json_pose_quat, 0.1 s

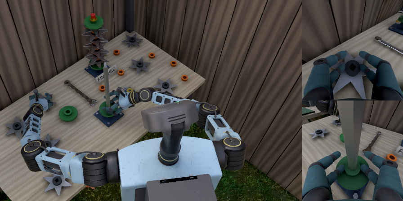R 558 175 87, 21 84 -50, 97 -24 0, 54, tips 19 -35 131, 19 35 131, -19 28 130, -19 -27 129. L 671 496 41, 86 -5 -50, -6 -100 0, 28, tips 19 22 131, 19 -22 131, -19 -25 131, -19 25 131. Base. Camera -456 191 1429, 60 -14 -79, -15 -99 5
{"right": {"position": [0.558, 0.175, 0.087], "rotation": [0.309, -0.681, -0.535, -0.394], "gripper": 0.054, "thumb": [0.019, -0.035, 0.131], "index": [0.019, 0.035, 0.131], "middle": [-0.019, 0.028, 0.130], "ring": [-0.019, -0.027, 0.129]}, "left": {"position": [0.671, 0.496, 0.041], "rotation": [0.016, 0.866, -0.027, 0.499], "gripper": 0.028, "thumb": [0.019, 0.022, 0.131], "index": [0.019, -0.022, 0.131], "middle": [-0.019, -0.025, 0.131], "ring": [-0.019, 0.025, 0.131]}, "base": [0.000, 0.000, 0.000]}

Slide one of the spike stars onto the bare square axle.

{"right": {"position": [0.556, 0.169, 0.088], "rotation": [0.309, -0.681, -0.535, -0.393], "gripper": 0.050, "thumb": [0.019, -0.033, 0.131], "index": [0.019, 0.033, 0.131], "middle": [-0.019, 0.033, 0.131], "ring": [-0.019, -0.032, 0.131]}, "left": {"position": [0.671, 0.496, 0.048], "rotation": [0.017, 0.866, -0.026, 0.499], "middle": [-0.019, -0.008, 0.127], "ring": [-0.019, 0.007, 0.126]}}
